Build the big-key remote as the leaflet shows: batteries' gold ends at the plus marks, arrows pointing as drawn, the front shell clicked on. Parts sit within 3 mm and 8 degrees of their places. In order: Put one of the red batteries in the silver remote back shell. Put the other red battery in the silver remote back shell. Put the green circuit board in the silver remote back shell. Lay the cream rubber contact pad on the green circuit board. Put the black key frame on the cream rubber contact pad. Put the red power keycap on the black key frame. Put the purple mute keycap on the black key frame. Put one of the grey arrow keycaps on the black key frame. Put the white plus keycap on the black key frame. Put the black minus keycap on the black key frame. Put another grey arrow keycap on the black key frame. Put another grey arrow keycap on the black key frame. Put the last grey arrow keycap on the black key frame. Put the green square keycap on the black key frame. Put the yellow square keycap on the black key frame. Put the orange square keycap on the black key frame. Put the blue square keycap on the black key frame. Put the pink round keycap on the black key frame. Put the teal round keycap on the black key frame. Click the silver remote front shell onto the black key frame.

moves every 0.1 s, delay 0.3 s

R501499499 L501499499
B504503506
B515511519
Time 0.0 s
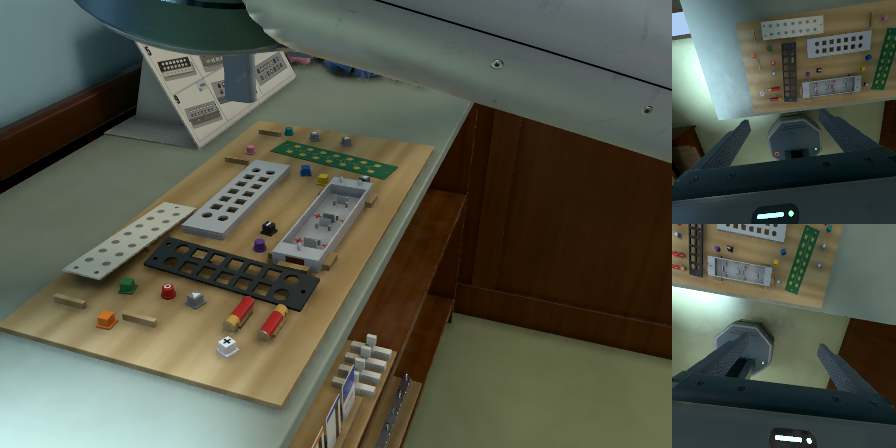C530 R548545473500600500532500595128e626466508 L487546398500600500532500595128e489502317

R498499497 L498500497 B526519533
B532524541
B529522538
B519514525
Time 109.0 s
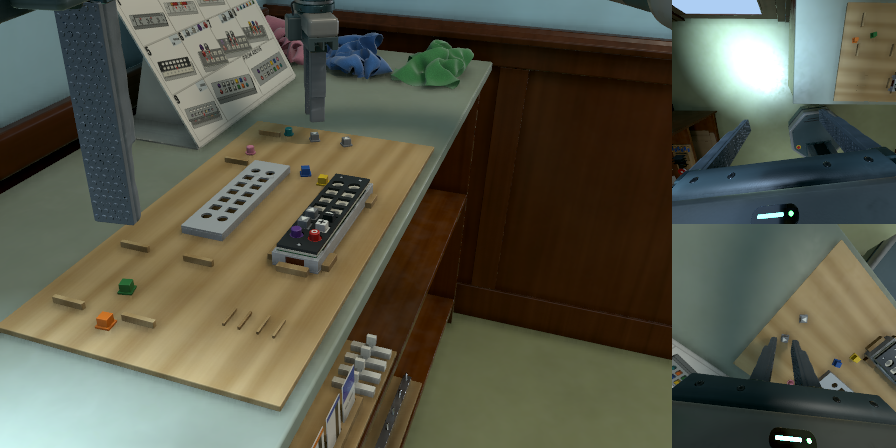C530 R492601518500600500524500403027e578533518 L467545314500600500519500598128e498499238

hold
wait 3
R501509499500499500500
R501518498500498500500
R502523498
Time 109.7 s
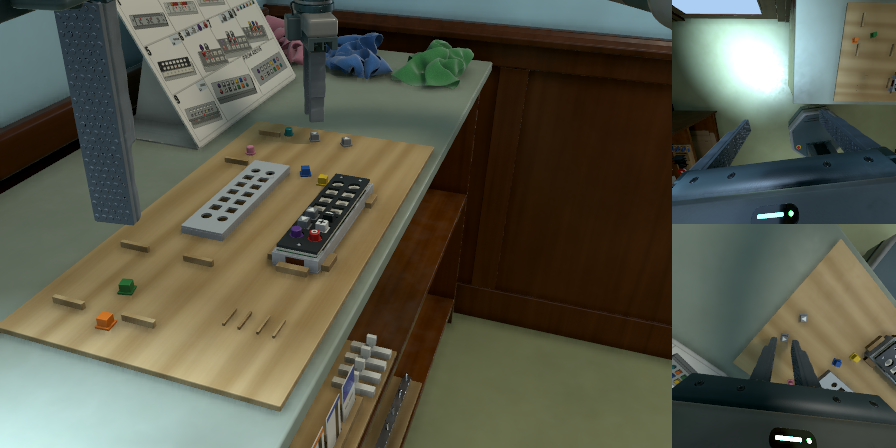C530 R492601517500600500524500403027e578533518 L467545314500600500519500598128e498499238

R501520499500498500500
R501514499
R501508499
hold
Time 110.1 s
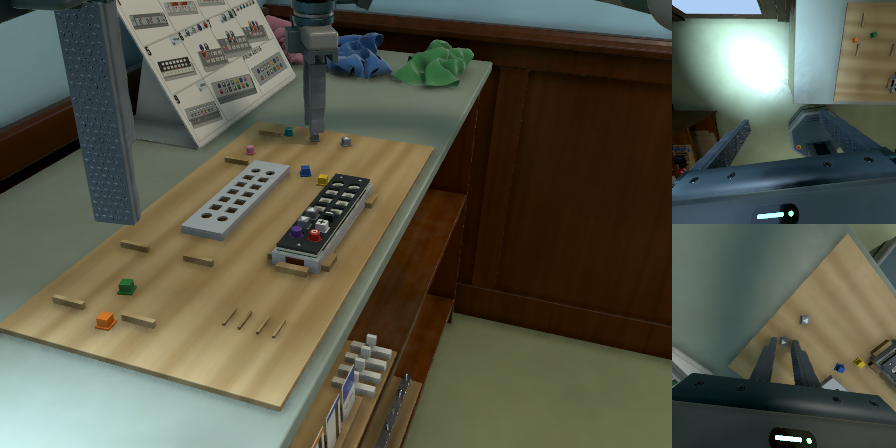C530 R492608517500600500526500403027e578536517 L467545314500600500519500598128e498499238

R501500499500500500480
hold
R501499499
hold
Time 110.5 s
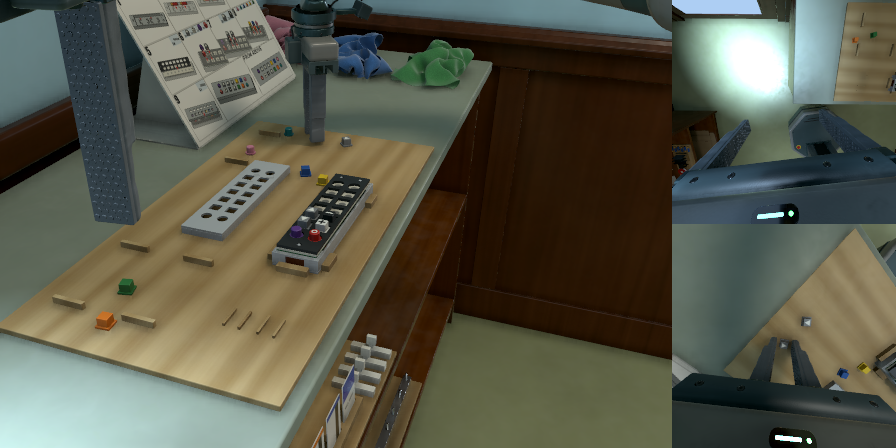C530 R492610517500600500527500404011e577536517 L467545314500600500519500598128e498499238

R501498499
R501491499
R501482498
R502473492501498500500e498490500
R503469483501494500500e498489500
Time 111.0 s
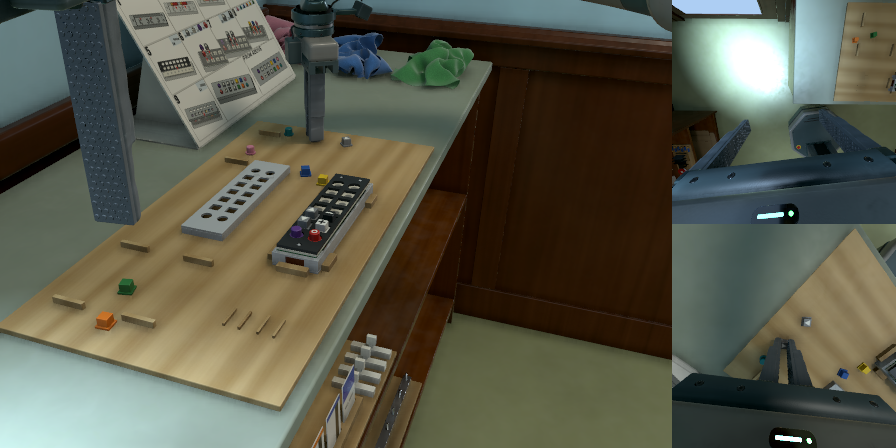C530 R492610517500600500527500404012e577536517 L467545314500600500519500598128e498499238

R505471466500488500500e498490500
R507477451500482500500e498492500
R509484438500477500500
R510489431500475499500
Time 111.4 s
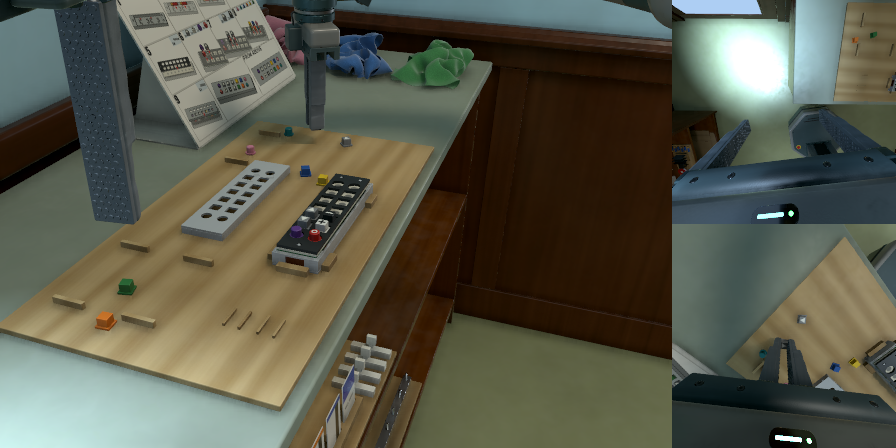C530 R493603515500600500529500404012e578534518 L467545314500600500519500598128e498499238

R510493426499474499500
R510496425499473499500
R510498425499473500500
R511499424499473500500
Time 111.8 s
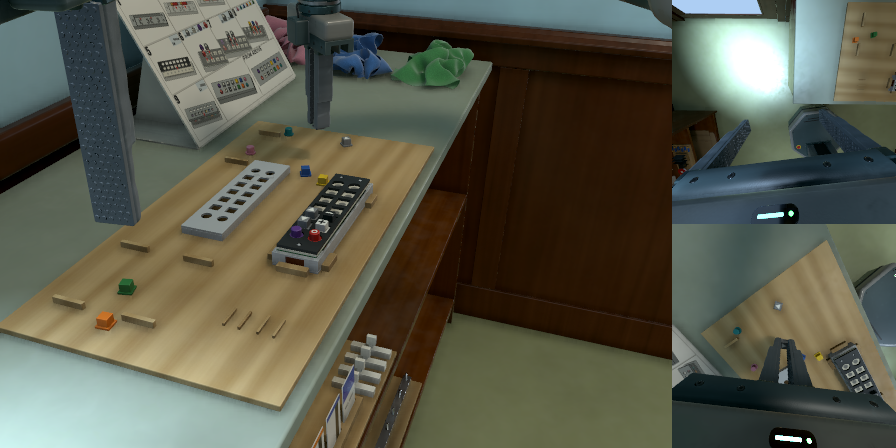C530 R495597497499600501551501414012e578532518 L467545314500600500519500598128e498499238

R511499425499473499500
R511500426499473499500e462501484
R510501434499476499500
R509502444499480500500
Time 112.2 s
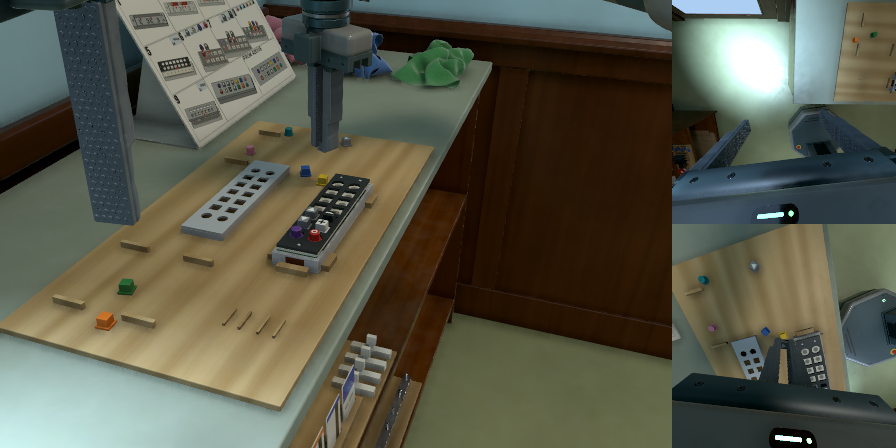C530 R497596472499600501575501433012e571532515 L467545314500600500519500598128e498499238

R507505459499485500500
R505507472499490500500
R503509485
R501509493
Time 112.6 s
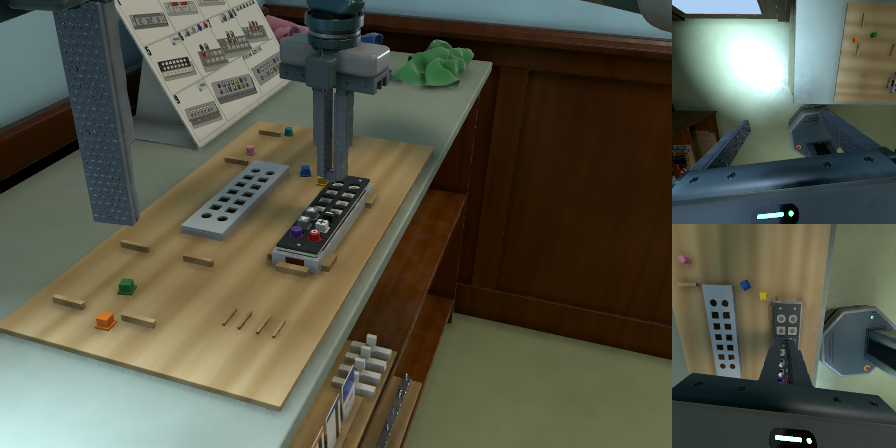C530 R500596449500600501590501457012e559533510 L466545314500600500519500598128e498499238

R501508498500499500500
R500506500
R501504500
hold
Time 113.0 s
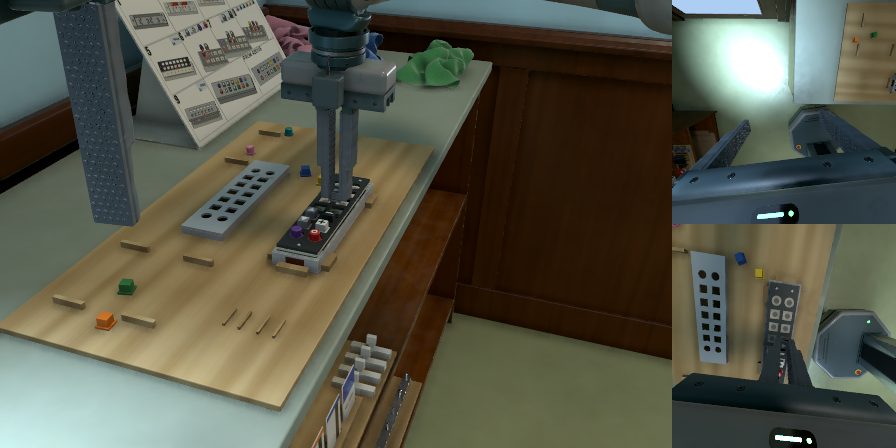C530 R501600442500600500594500465012e554535508 L467545314500600500519500598128e498499238

hold
hold
hold
hold
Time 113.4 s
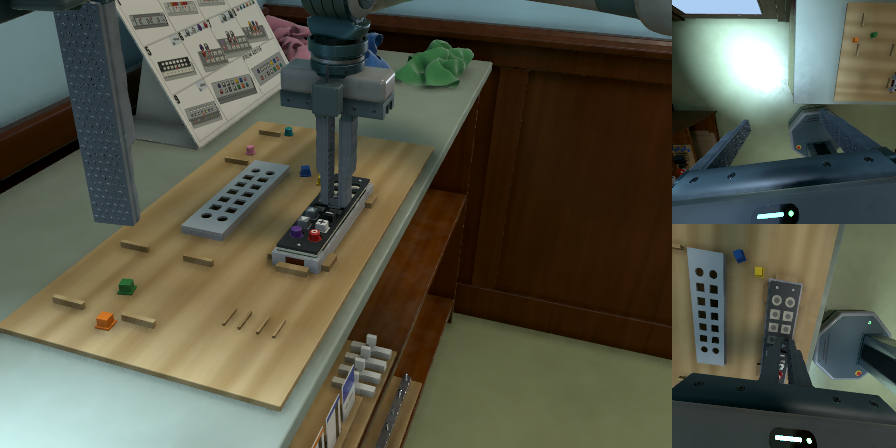C530 R501601442500600500594500466012e554536508 L467545314500600500519500598128e498499238

hold
R501499501
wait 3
R501500499
R501501499
R501503499
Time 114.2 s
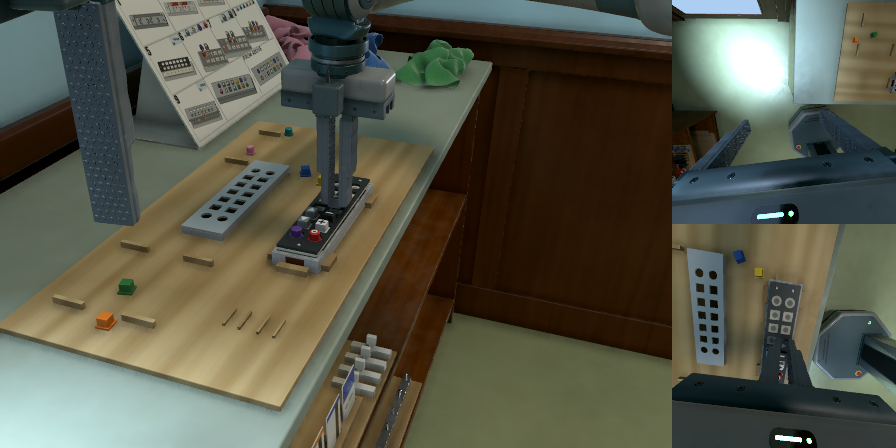C530 R501601442500600500594500466012e555536508 L467545314500600500519500598128e498499238

R501504499
R501504500
R500504501
R500503501
R501503500
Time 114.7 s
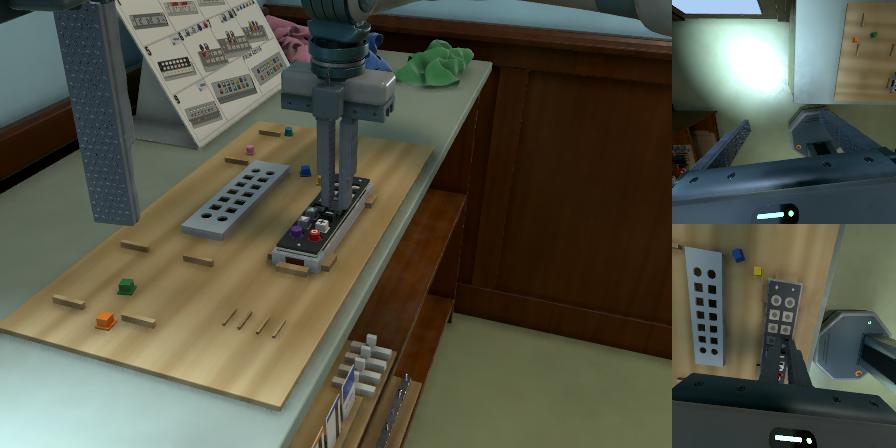C530 R501602442500600500594500466012e555536508 L467545314500600500519500598128e498499238

hold
hold
R501500500
hold
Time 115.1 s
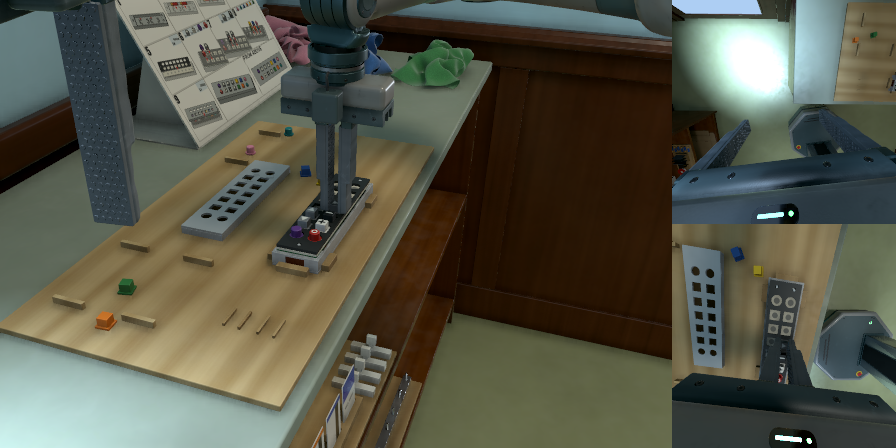C530 R501604442500600500594500466012e555537508 L467545314500600500519500598128e498499238

hold
R501500500500500500514
R501500500500500500507
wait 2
R501496500
